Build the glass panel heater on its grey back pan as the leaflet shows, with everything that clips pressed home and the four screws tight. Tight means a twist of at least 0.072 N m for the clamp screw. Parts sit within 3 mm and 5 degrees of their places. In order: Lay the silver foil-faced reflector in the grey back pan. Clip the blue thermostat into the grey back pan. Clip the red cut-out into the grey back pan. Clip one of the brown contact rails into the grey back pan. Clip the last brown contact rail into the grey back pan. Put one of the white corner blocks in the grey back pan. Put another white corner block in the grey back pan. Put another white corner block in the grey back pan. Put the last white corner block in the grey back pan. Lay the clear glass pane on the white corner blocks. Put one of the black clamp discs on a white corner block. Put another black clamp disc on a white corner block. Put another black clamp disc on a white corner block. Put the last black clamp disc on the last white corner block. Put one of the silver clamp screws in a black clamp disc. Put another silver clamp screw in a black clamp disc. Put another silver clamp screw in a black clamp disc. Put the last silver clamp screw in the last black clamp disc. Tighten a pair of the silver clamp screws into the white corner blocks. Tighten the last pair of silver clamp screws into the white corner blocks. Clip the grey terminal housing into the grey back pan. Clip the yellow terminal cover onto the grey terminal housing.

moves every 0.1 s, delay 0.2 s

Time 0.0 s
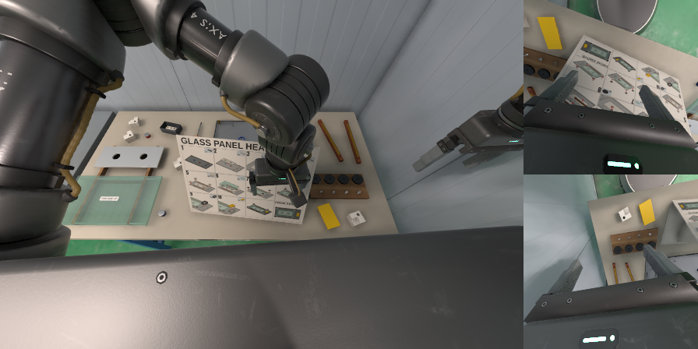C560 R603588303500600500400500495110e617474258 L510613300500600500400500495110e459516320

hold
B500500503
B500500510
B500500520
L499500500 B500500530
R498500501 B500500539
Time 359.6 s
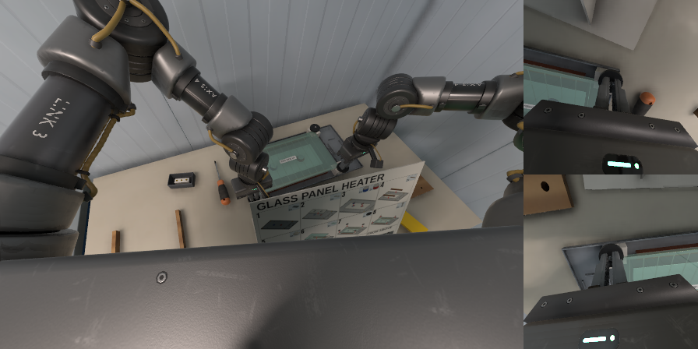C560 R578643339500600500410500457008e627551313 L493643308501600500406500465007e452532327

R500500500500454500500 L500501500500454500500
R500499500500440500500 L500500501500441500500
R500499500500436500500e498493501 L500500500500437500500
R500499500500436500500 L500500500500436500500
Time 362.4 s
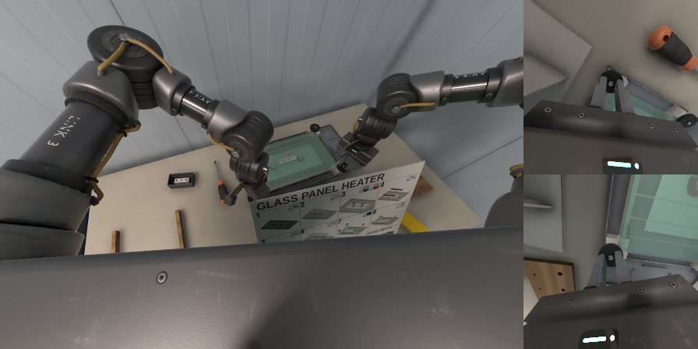C560 R579643339500600500433500574008e624541315 L493643308500600500440500580008e444547330

R500500500500501500500 L500500500500501500500
R500500500500519500500 L500500500500520500500
R500500500500541500500 L500500500500541500500e504493499
R500500500500555500500 L500500500500555500500
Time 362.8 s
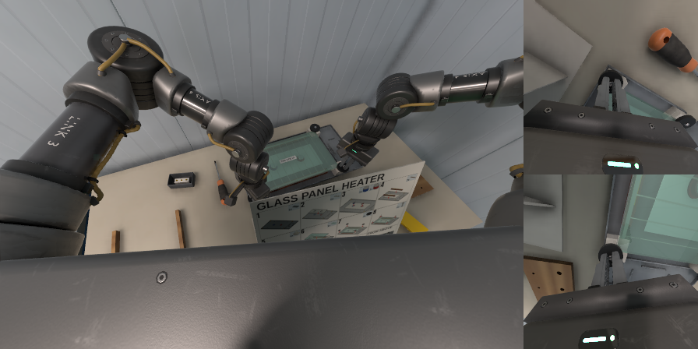C560 R578643339500600500438500578008e624542315 L493643308500600500445500583007e443547330

R500500500500559500500 L500500500500559500500
R500500500500559500500 L500500500500559500500
R500500500500558500500 L500500500500558500500e507491498
R500500500500559500500 L500500500500559500500
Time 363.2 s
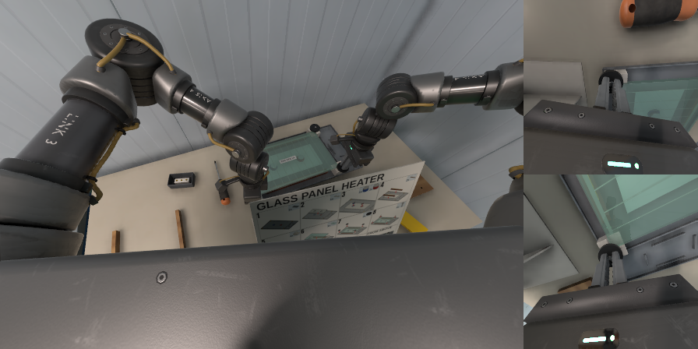C560 R578643339500600500506500600008e625544314 L493643308500600500515500599007e444545330

R500500500500559500500 L500500500500559500500
R500500500500560500500 L500500500500560500500
R500500500500559500500e501503499 L500500500500559500500
R500500500500559500500 L500499500500559500500
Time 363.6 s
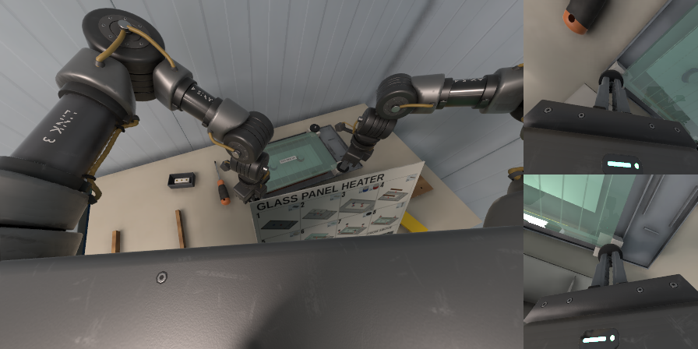C560 R578643338500600500574500567008e626547314 L493643308500600500580500560007e446542330

R500500500500558500500 L500499500500558500500e508490497
R500500500500559500500 L500499500500559500500
R500499500500559500500 L500499500501559500500
R500499500500559500500e501501499 L500499500501559500500
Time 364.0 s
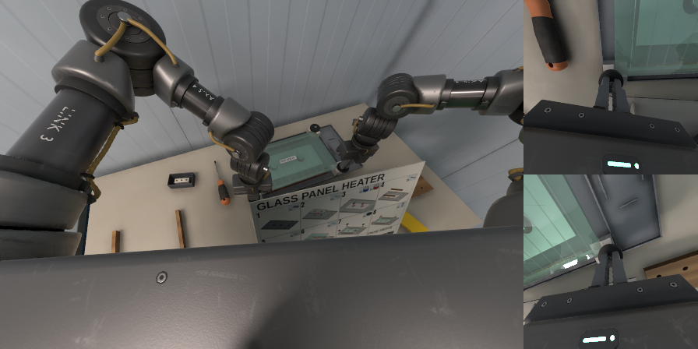C560 R578643338500600500600500496008e627548313 L493643308500600500599500487007e448538329

R500499500500559500500 L500499500500559500500
R500499500500558500500 L500499500500559500500e504491498
R500499500500558500500 L500499500500558500500
R501499500500559500500 L500499500500559500500
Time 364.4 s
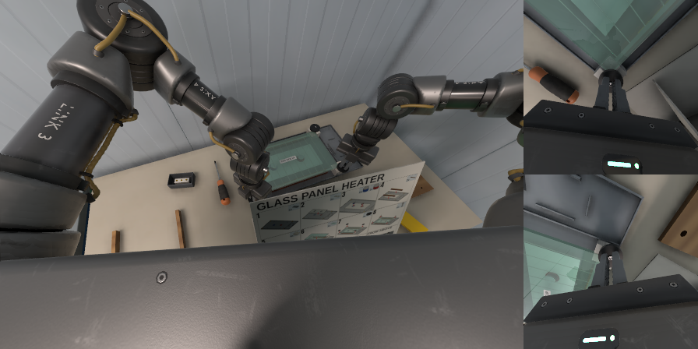C560 R578643338499600500569500428008e627549313 L493643308500600500562500422007e450536328

R501499500500559500500 L500499500500558500500
R501499500500559499500e499500501 L500499500500559500500e500500500
R501499500500559499500e497491503 L500499500501559500500
R501499500500558500500 L500499500500559500500
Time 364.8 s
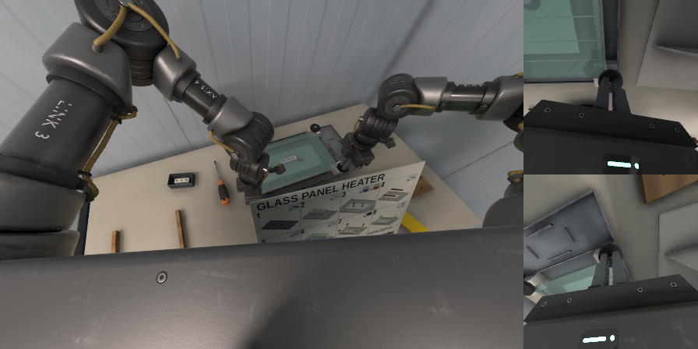C560 R578643338500600500498500400008e628551312 L493643308500600500489500401007e451534328

R501499500500559500500 L500499500500559500500
R501499500500559500500e500502500 L500499500500559500500e498498500
R501499500500555500500 L500499500500555500500e494506502
R500499500500538500500 L500499500500537500500
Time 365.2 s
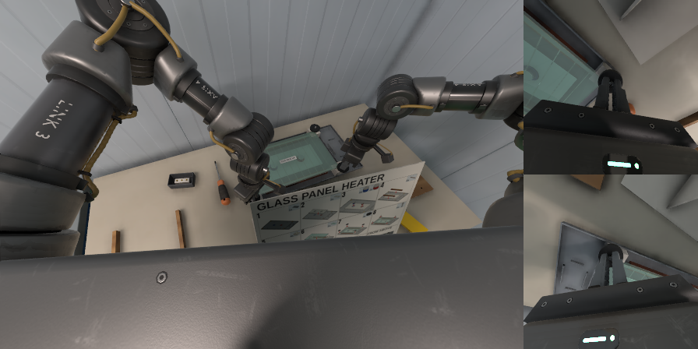C560 R578643339500600500429500430008e627550313 L493643308500600500423500436007e451533328

L500499500500517500500
hold
hold
hold
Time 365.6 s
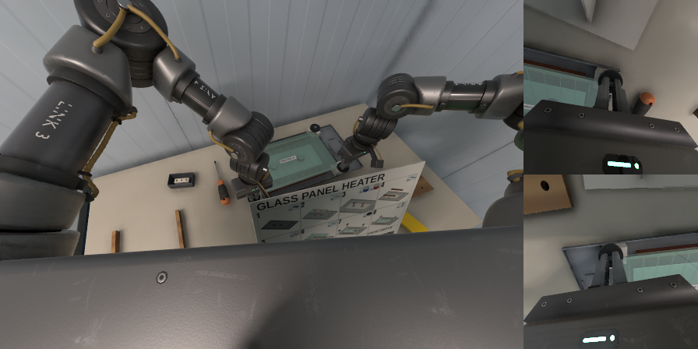C560 R578643339500600500410500457008e627550313 L493643308500600500406500465008e450535328

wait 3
R500498500
hold
hold
R500498500500499500510 L500499500500499500510
R500498500500494500509 L500499500500495500509
R500498500500475500500 L500499500500475500500
R500498499500454500500 L500500499500454500500
R500500499500441500500e498494501 L500501500501441500500
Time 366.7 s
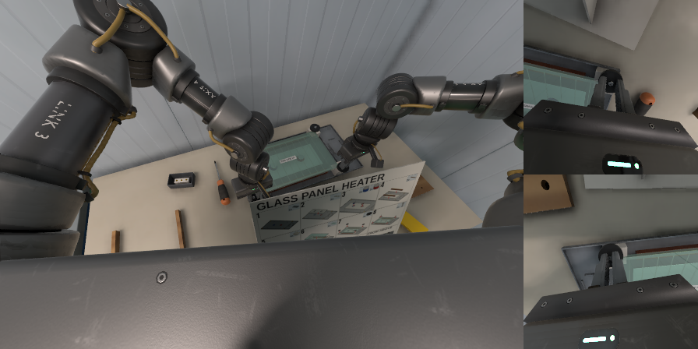C560 R578643339500600500412500452017e627550313 L493643308500600500408500460016e450535328

R500500500500437500500 L499501500501438500500
R500500500500437500500 L500500500500437500500
R500501499500437500500 L499500500500436500500
R500500499500436500500 L500500500500436500500e497505501
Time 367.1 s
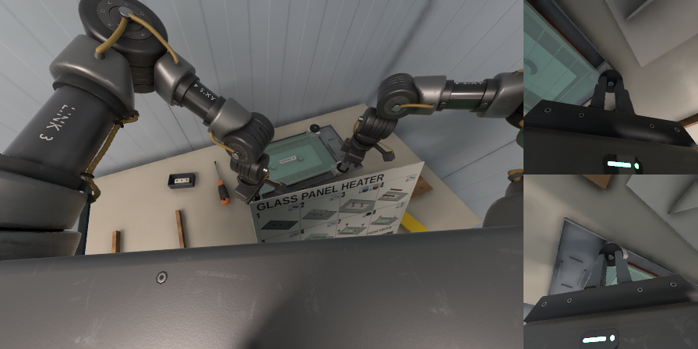C560 R578643339500600500469500405017e627549313 L493644308500600501461501408017e448539329

R500500500500437500500e497493502 L500500500500437500500
R500500500500437500500 L500500499500437500500
R500499500501437500500 L500500499500437500500
R499499500501436500500 L499500500501436500500
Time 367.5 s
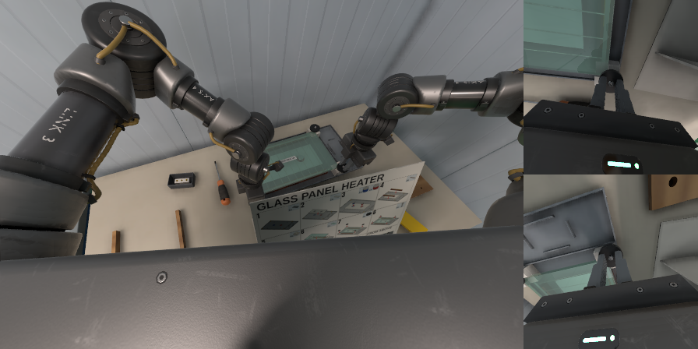C560 R578643339500600500550500413017e626546313 L493643308500600500542500409017e446541330

R500499500500436500500 L499500500500436500500
R500500500500436500500e497494502 L500499500500436500500
R500500500500437500500 L500500500500437500500
R500500500500437500500 L500500500500437500500e499504500
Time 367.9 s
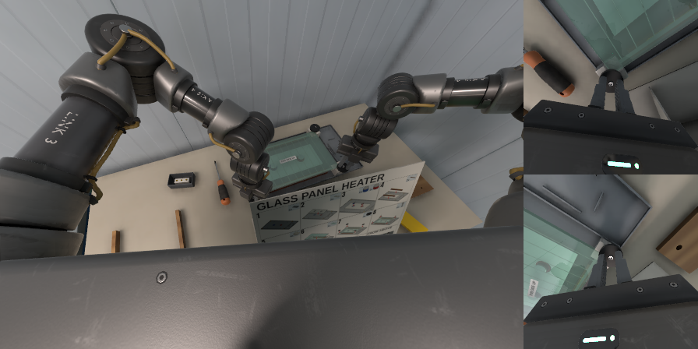C560 R578643339500600500598500479017e626545314 L493643308500600500596500471017e444545330

R500500499500436500500 L500500499500436500500
R500499500500436500500e499492501 L500499499500436500500
R500500499500437500500 L500500499500437500500e499504500
R500500500500437500500 L500500500500437500500e501495500
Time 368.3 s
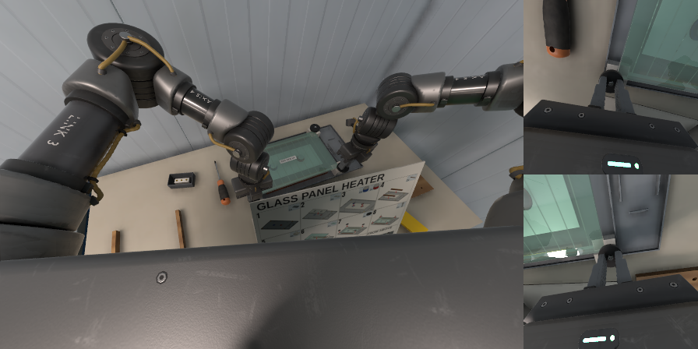C560 R578643339500600500581500559017e625543314 L493643308500600500586500551017e444547330

R500500500500436500500 L500500500500436500500
R500499500500436500500e502504499 L500499500500436500500
R500500499500436500500 L500500500500436500500
R500500499500438500500 L500500500500438500500e497505501
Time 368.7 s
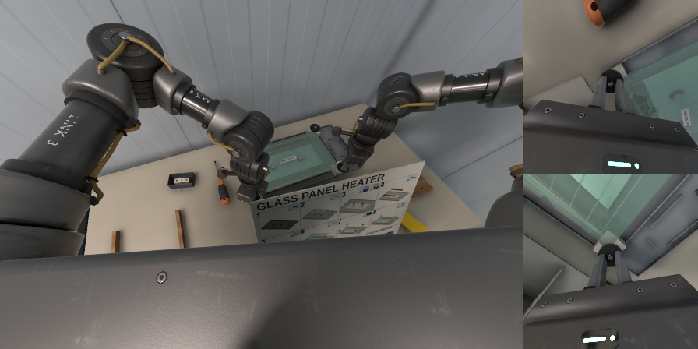C560 R578643339500600500512500599017e625542315 L493643308500600500520500598017e444547330

R499500501500445500500 L500500500499445500500
R499500500500463500500 L499500500499463500500
R500499500500483500483 L499500500500483500483
R500499500500495500500
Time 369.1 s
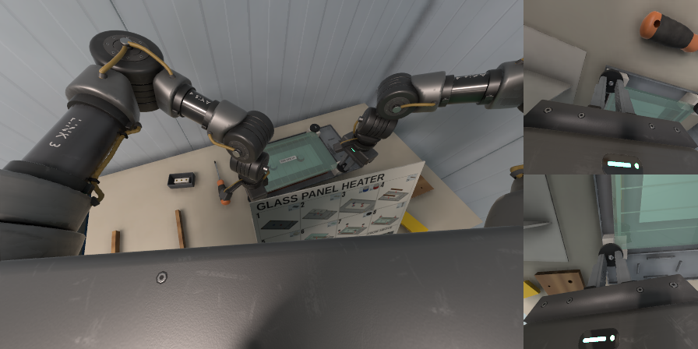C560 R578643339500600500439500579017e625542315 L493643308500600499446501584017e442549331

R500500500500498500500 L501500499500498500500
R500500500500498500500 L500500500500498500500
R500500500500501500500 L500500500500501500500
R500500500500520500500 L500500500500520500500
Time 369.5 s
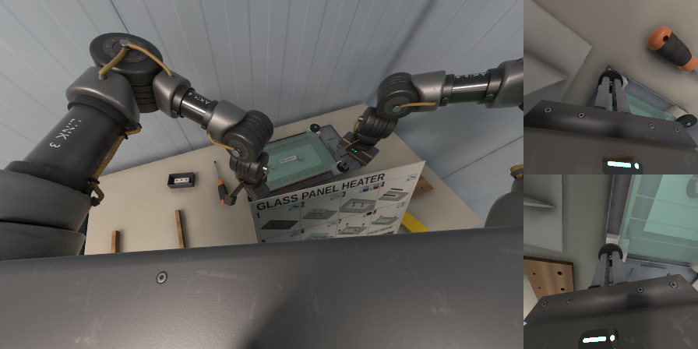C560 R578642339500600500432500573007e625542315 L493643308500600500439500579007e442550331

R500500500500541500500e500502500 L500500500500541500500
R500500500500555500500 L500500500500555500500
R500500500500559500500 L500500500500559500500e505491499
R500500500500559500500 L500500500500558500500
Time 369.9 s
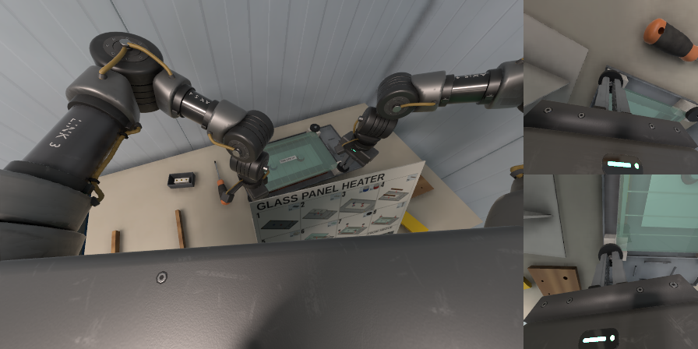C560 R578642339500600500459500591007e625543314 L493643308500600500467500595007e443548330

R500500500500559500500 L500500500500559500500
R500500500500559500500e501505499 L500500500500559500500
R500500500500559500500 L500500500500560500500e505490499
R500500500500559500500 L500500500500559500500
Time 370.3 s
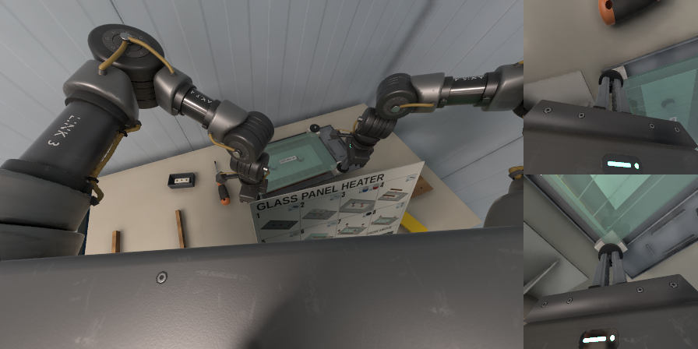C560 R578643339500600500534500594007e626545314 L493643308500600500542500591007e444546330

R500500500500559500500 L500500500500559500500
R500500500500560500500 L500500500500559500500
R500500500500560500500e501502499 L500500500500560500500
R500500500500559500500 L500500500500559500500
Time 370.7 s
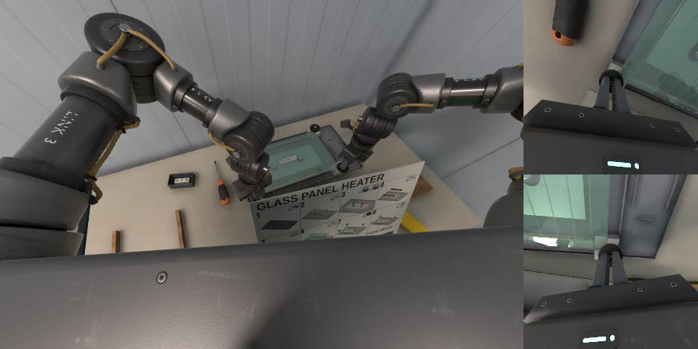C560 R578643338500600499590500543007e626547314 L493643308500600500594500535007e446543330

R500500500500559500500 L500500500500560500500e506491498
R500500500500559500500 L500500499500559500500
R500500500500559500500 L500500500500559500500
R500500500500559500500 L500500500500559500500
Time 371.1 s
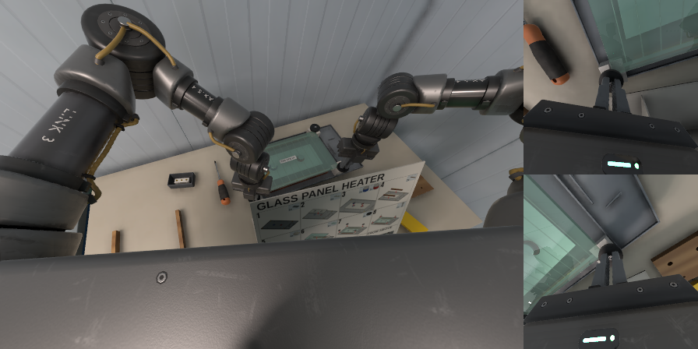C560 R578643339500600500595500468007e627548313 L493643308500600500591500460007e448540329

R500500500500559499500e500503500 L500500500500559500500e505491498
R500500500500559500500 L500500500500559500500
R500500500500559500500 L499500499500559500500
R500500500500559500500e501502500 L499500500500559500500
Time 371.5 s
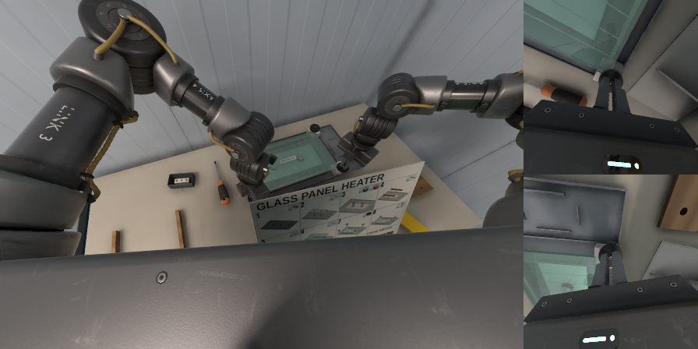C560 R578643339500600500545500411008e627550313 L493643308500600500537500407007e449536329

R500500500500559500500e498496502 L500500500500559500500e502495499
R499500500500559500500e497493502 L500500500500559500500e505491498
R499500500500560500500 L500500500500560500500
R500500500500560500500 L500500500500560500500e500500500
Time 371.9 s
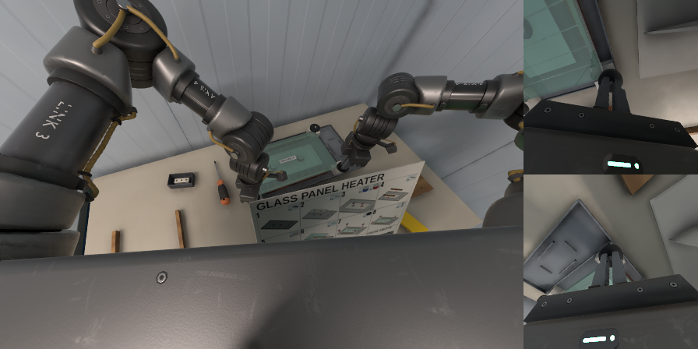C560 R578643339500600500471500404007e627549313 L493643308500600500462500407007e450534328

R500500500500556500500 L500500500500556500500
R500500500500538500500 L500500500500537500500
L500500500500517500500
L500500500
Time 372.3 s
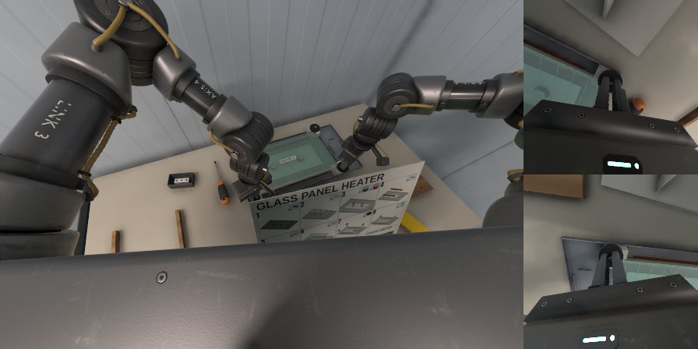C560 R578643338500600500413500450008e627550313 L493643308500600500409500458008e451534328

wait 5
R500501500
hold
hold
L500500500500499500510
L500500500500494500500
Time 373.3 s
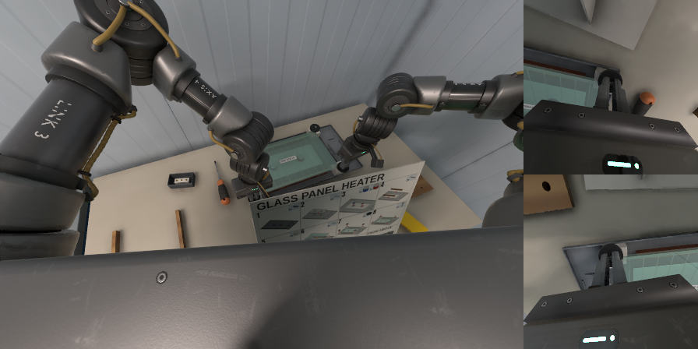C560 R578643339500600500410500456007e627551313 L493643308500600500406500465007e451534328

L500500500500475500500
L500500500500454499500
L500500500500441499500
L500500501500437500500
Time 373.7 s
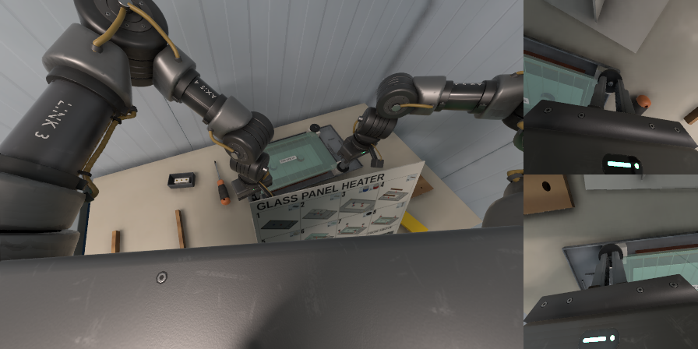C560 R578643339500600500410500456007e627550313 L493643308500600500420500439017e450535328

L500500501500436500500
L500500500500436500500
L500500500500436500500
L500500499500437500500e498507501
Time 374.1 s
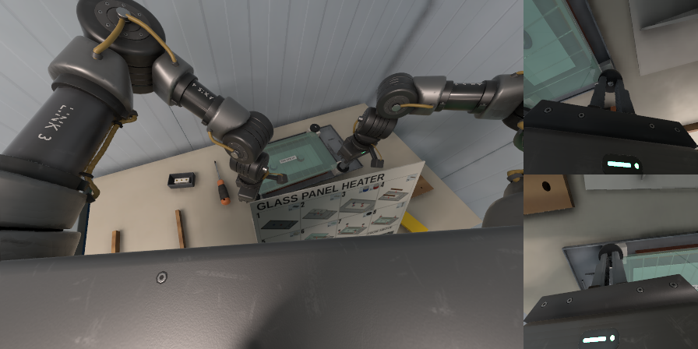C560 R578643339500600500410500456007e627550313 L493643308501600500491500400017e447539329

L500500500500436501500
L500500500500436501500
L500500500500436500500e497507501
L499500500500436500500
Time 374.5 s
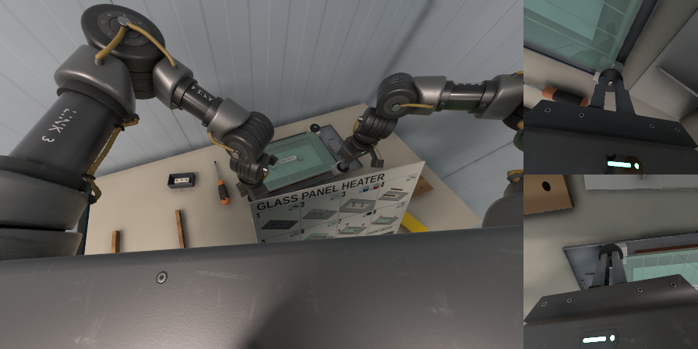C560 R578643339500600500410500456007e627550313 L493643308500600500568500426017e446542330

L499500500500436500500
L500500500500438500500
L500500500500443500500e499505500
L500500500500450500483
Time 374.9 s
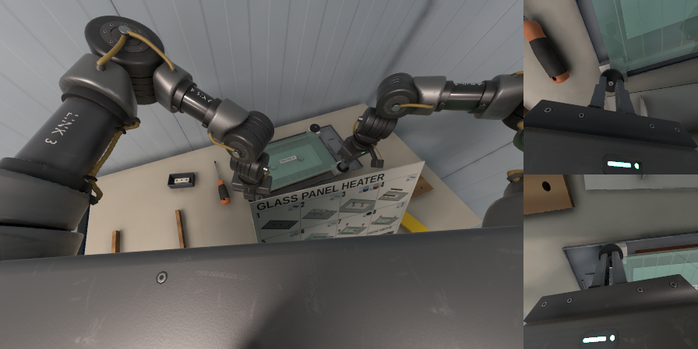C560 R578643339500600500410500456007e627551313 L493643308500600500600500501017e445545330

L500500500500467500500
L500500500500484500500
L500500500500495500500
L500500500500501500500
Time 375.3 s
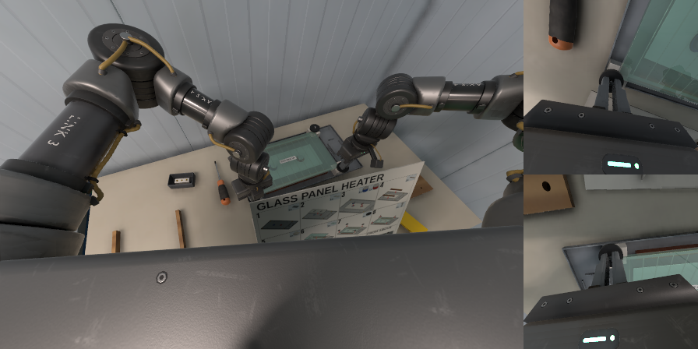C560 R578643339500600500410500456007e627551313 L493643308500600500588500547008e444547330

L500500500500521500500
L500500500500544500500
L500500500500559500500
L500500500500562500500e504491499
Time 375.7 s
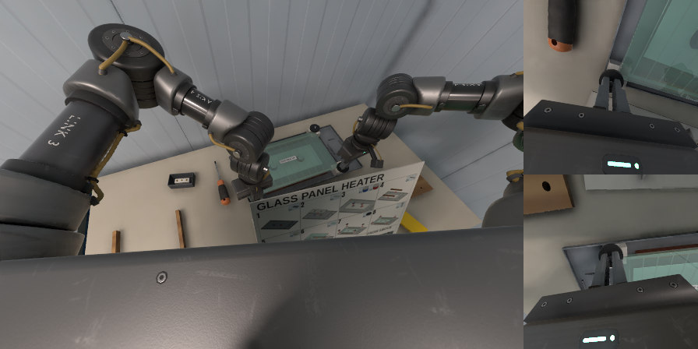C560 R578643339500600500410500456007e627551313 L493643308500600500597500524007e444546330

L500500500500563500500
L500500500500563500500
L500500500500563500500
L500500500500563500500e506490498
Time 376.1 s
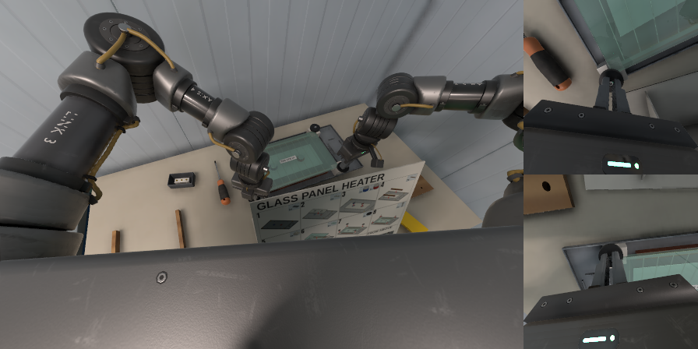C560 R578643339500600500410500456007e627550313 L493643308500600500584500446007e446543330

L500500500500563500500
L500500500500564500500
L500500500500564500500
L500500500500563500500
